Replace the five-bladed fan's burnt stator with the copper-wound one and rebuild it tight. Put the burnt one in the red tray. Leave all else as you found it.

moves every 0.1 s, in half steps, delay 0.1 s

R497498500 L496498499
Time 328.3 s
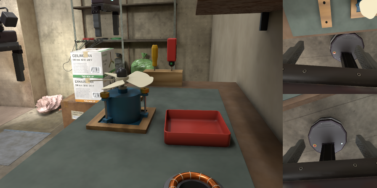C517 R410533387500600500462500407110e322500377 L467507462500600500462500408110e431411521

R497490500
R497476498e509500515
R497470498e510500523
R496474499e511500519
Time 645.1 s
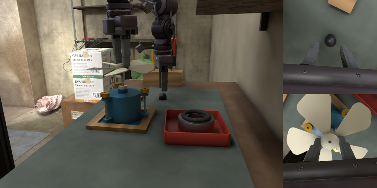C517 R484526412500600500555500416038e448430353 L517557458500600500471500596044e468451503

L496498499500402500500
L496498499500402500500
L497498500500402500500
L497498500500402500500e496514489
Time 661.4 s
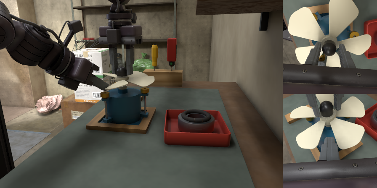C517 R473538399553558562576500435000e405446310 L484532411500600500595500468038e474420473

L496498502500392500500
L499498502500392500500
L499500502500392500500
L498500503500394500500
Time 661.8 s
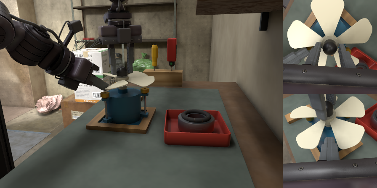C517 R473538399553558562576500435000e405446310 L484531411500600500582500557038e474430477

L498498503500394500500
L498498503500392500500
L498498503500392500500e497524508
L499498502500392500500e498510499
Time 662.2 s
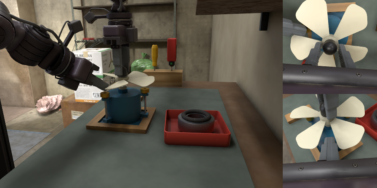C517 R473538399553558562576500435000e405446310 L484531411500600500524500597038e474435479

L499498502500392500500e499504494
L497498500500392500500e499502494
L498498503500392500500e500502497
L498498503500392500500e500496500
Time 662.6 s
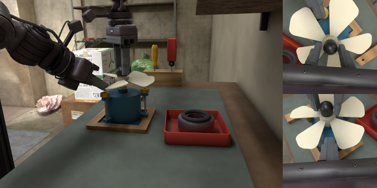C517 R473538399553558562576500435000e405447310 L484531411500600500436500577038e474437480

L498498503500392500500
L499498502500392500500e499502494
L498500503500392500500e501494493
L499498502500392500500e501494493
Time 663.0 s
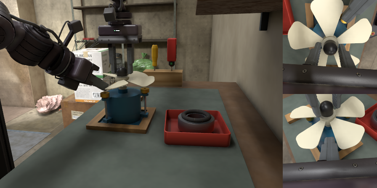C517 R473538399553558562576500435000e405446310 L484531411500600500400500504038e474436480

L496498502500392500500e500502497
L498498503500392500500e500502497
L498498503500392500500
L499498502500396500500
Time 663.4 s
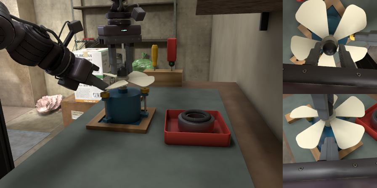C517 R473538399553558562576500435000e405446310 L484531411500600500430500429038e473438480

L498500503500416500500e496518505
L499498504498438499462
L498496503500464500500
L498498503500488500500
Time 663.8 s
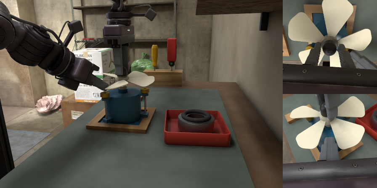C517 R473538399553558562576500435000e405447310 L484531411500600500480500402038e473441481

L499500502500518500500
L498500503500546500500
L498502503500576500500
L498502503500598500500e503476492
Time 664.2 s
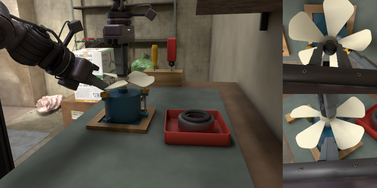C517 R473538399553558562576500435000e405447310 L484531411500600500460500409027e473439480

L498504503500606500500
L498504503500608500500e503472490
L498506503500608500500
L499506502500608500500
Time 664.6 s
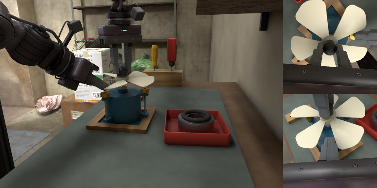C517 R473538399553558562576500435000e405447310 L484531411500600500406500466027e474433478

L499506504500608500500e501470483
L499506504498610499500
L499506504498610499500
L500506503500608497500
